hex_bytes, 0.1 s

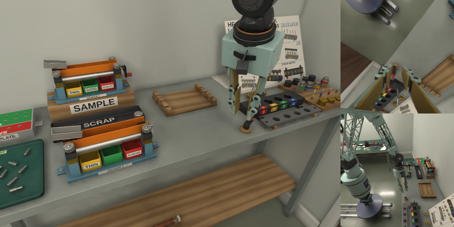R 229 370 588, 16 96 22, -80 -1 59, 34. Base. Camera 472, 2 56 83, 100 -3 0

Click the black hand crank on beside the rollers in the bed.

7CA7D48218057F57F0CE4800800800
